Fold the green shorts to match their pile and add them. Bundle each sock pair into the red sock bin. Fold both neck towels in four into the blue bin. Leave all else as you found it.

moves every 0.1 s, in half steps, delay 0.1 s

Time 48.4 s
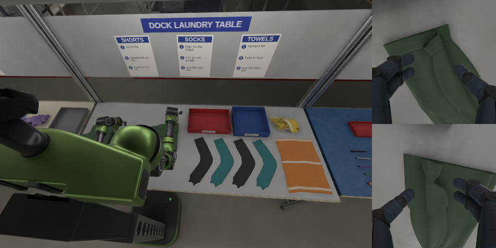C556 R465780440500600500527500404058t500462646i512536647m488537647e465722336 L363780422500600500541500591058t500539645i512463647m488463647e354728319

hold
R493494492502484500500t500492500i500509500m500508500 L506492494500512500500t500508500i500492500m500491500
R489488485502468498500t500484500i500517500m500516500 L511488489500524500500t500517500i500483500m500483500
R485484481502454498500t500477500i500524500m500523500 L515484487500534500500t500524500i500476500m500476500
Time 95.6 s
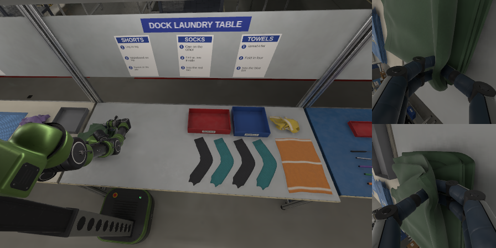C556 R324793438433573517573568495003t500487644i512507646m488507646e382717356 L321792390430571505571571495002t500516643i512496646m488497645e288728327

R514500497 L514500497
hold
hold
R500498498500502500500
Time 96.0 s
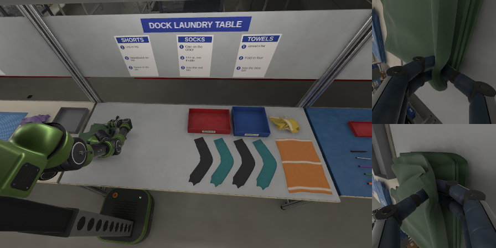C556 R326793438433572517573568495003t500487644i512507646m488507646e383717356 L323793389430571505571571495002t500516643i512496646m488497645e289728328

hold
hold
hold
Rt500520490i500484492m500485492 Lt500482492i500515492m500513493
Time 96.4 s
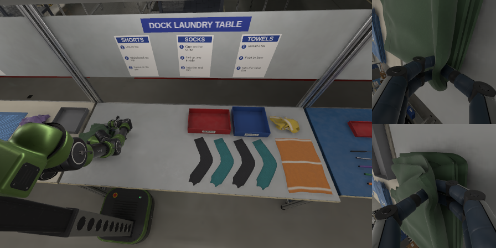C556 R326793438433573517573568494003t500487644i512507646m488507646e383717355 L323793389430571505571571495002t500516643i512496646m488497645e289728328

Rt500507496i500498497m500498497 Lt500493497i500500497m500499498
Rt500492500i500513500m500513500 Lt500506501i500484500m500483501
Rt500486502i500518501m500518501 Lt500511502i500480500m500480501
Rt500485503i500518501m500518501 Lt500513503i500479501m500478501
Rt500491502i500510501m500510501 Lt500507502i500488501m500488501
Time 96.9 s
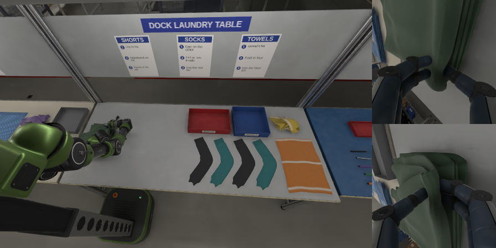C556 R326793438433572517573568494026t500478645i512520646m488520646e383717355 L323793389430571505571571495024t500523645i512481646m488481646e289728328

Rt500498500i500503500m500503500 Lt500502500i500496500m500495500
hold
Rm500499500 L500500498m500501500
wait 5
R506498498 L504498498
R514498497 L514496497500498500500
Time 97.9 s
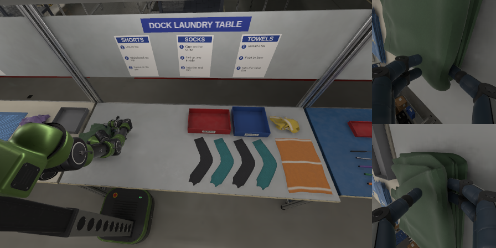C556 R326793438433572517573568494036t500473645i512526647m488526647e383717355 L323793389430571505571571495036t500527645i512474646m488474647e289728328

R526496496 L526496496
R534496496 L534494496
R540494495500498500500 L540492495
R544494493 L542490495
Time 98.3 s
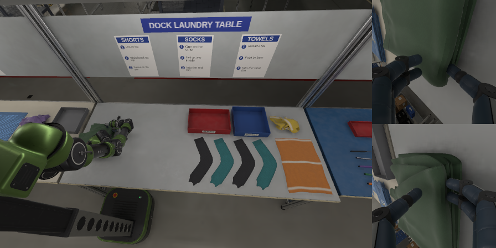C556 R330793438433573517573568494036t500473645i512526647m488526647e384718354 L326792389429571505571571495036t500527645i512474646m488474647e291728329

R550490492500498496500 L544488495500500496500
R555488490500500494500 L550482494499500492500
R560482492497500490500 L551476490499500488500
R563478487497498486500 L551470490499500486500
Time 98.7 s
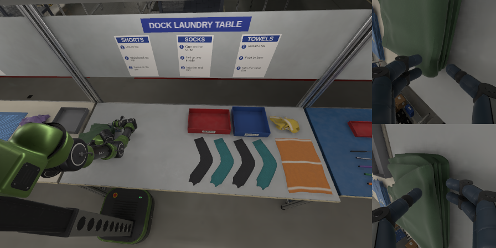C556 R339791437435574517574567495036t500473645i512526647m488526647e388720350 L335790388431572504572569495036t500527645i512474646m488474647e295727332

R565474487497498484500 L549468490499500486500
R567474485497498484500 L545470491499500486500
R567474485497498484500 L539472491499500486500
R567472481497498482500 L535470489499500484500
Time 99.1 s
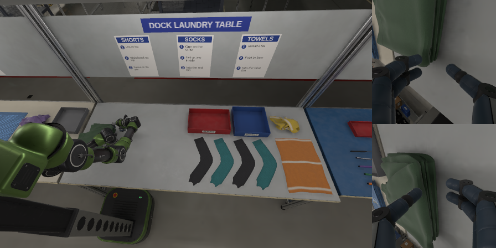C556 R350788435441579515579561494036t500473645i512526647m488526647e391722345 L343786387437577504577563495036t500527645i512474646m488474647e297726332

R567468479497498480500 L531470490499500484500
R566466475494498478500 L529470488499500484500
R566464473494498478500 L525470486499500484500
R566462471494498476500 L523470486499500484500
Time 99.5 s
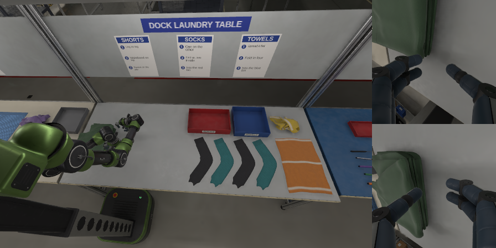C556 R361783431449585513585552494036t500473645i512526647m488526647e392724340 L349781386444583504583556494036t500527645i512474646m488474647e297726332

R556468476497498480500 L517474489499500486500
R535478483
R515490491498500494500
hold
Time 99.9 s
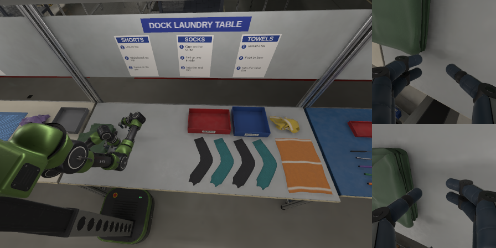C556 R370779428458590511590543494036t500473645i512526647m488526647e393725337 L352777384450586503586550494036t500527645i512474646m488474647e296727331

hold
hold
hold
hold
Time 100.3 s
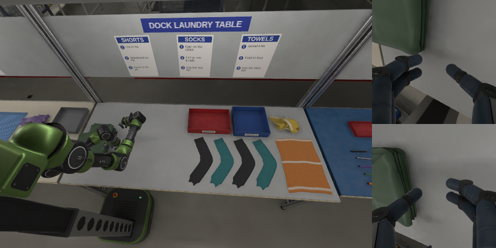C556 R370778428458590510590542493036t500473645i512526647m488526647e393725337 L352777384450587503586550494036t500527645i512474646m488474647e296727331

R496498498
L496500498
hold
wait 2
R498498496
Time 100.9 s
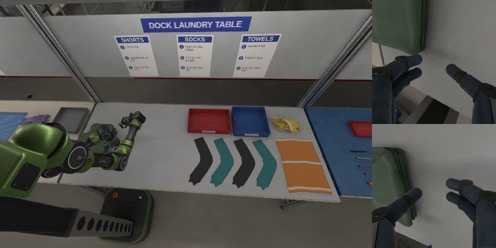C556 R370778428458590510590542493036t500473645i512526647m488526647e393725337 L352777384450587503586550494036t500527645i512474646m488474647e296727331

hold
R499498492t500497500i500503500m500503500 L494498500502500498500t500503500i500497500m500497500
R509500461499500492500 L467498510501496488500
R522500420497500482500t500497500 L433496521500492478500m500497500
R530502386494500474500 L404496529500490468500
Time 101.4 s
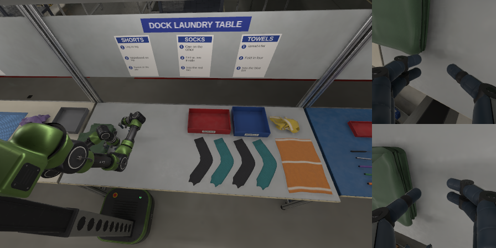C556 R371779425460591510591541493041t500471645i512529647m488528647e392726332 L350777385453588503588547495040t500530645i512472646m488472647e292728329

R535500371494500470500 L390494532499488464500
R535500367492500469500 L386494534501488464500
R537500367492500469500 L388494536501488464500
R539502369492502469500 L390494538501488464500
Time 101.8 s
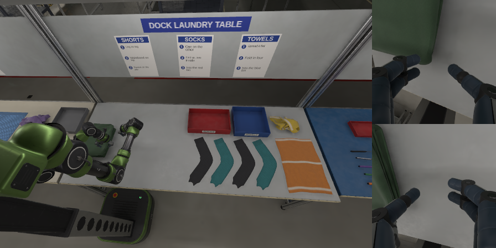C556 R377779405475597507596525492042t500470645i512529647m488529647e388729313 L333777391471596500596529501042t500530645i512471646m488471647e280729321

R541504367492502469500 L390496538501488464500
R539504367492502469500 L390496536504488466500
R537502371492500471500 L392496534506488466500
R527500404492500478500 L419496524504492476500
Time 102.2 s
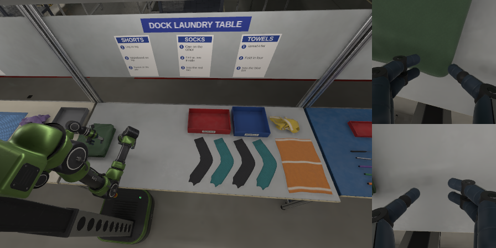C556 R384780383492600503599508490042t500470645i512529647m488529647e384728294 L316776397492600499599508507042t500530645i512471646m488471647e277729314

hold
R507500479498500494500
hold
hold
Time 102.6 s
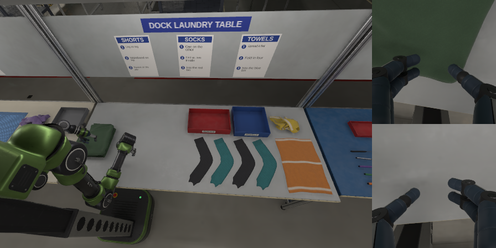C556 R386780374500600500599500490042t500470645i512529647m488529647e382727289 L308776399501600500599499510042t500530645i512471646m488471647e277729313

hold
hold
hold
hold
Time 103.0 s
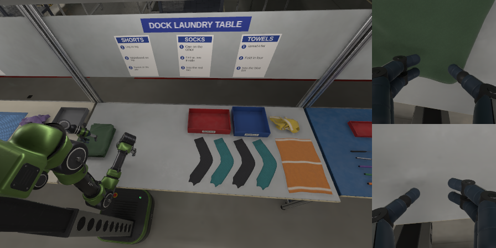C556 R386780374500600500599500490042t500470645i512529647m488529647e382727288 L308776400500600500599500510042t500530645i512471646m488471647e277729313

R500500498
hold
hold
hold
L498498498 B500497500
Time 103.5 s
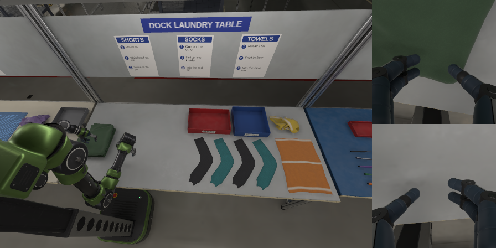C556 R386780374500600500599500490042t500470645i512529647m488529647e382727288 L308776400500600500599500510042t500530645i512471646m488471647e277729313

B500492500
B500487500
B500482500
R506500498 L506498498 B500478499
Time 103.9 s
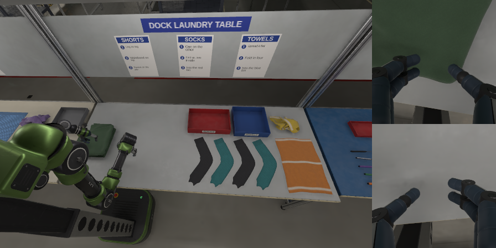C556 R390780374500600500599500490042t500470645i512529647m488529647e387727288 L311776400500600500599500510042t500530645i512471646m488471647e282729313

B500474499
B500470499
B500466500
B500462500
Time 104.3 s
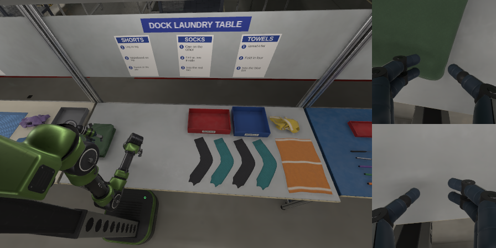C556 R402780373500600500599500490042t500470645i512529647m488529647e399727287 L323776399500600500600500510042t500530645i512471646m488471647e294729312

B500458499
B500454499
B500450499
B500447499
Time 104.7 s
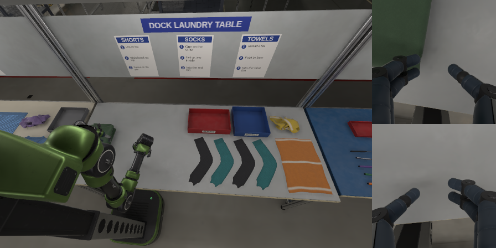C556 R420780371500600500599500490042t500470645i512529647m488529647e418727285 L341776397500600500600500510042t500530645i512471646m488471647e313729311

B500444499
B500441499
B500438499
B500436499
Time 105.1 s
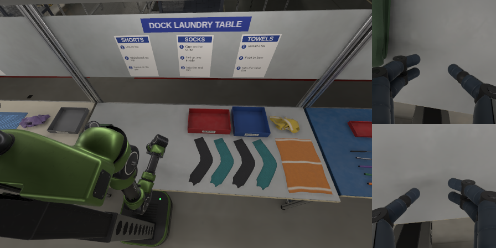C556 R444780369500600500599500489042t500470645i512529647m488529647e443727283 L366776395500600500600500509042t500530645i512471646m488471647e337729309

B500433499
B500431499
B500430499
B500429498
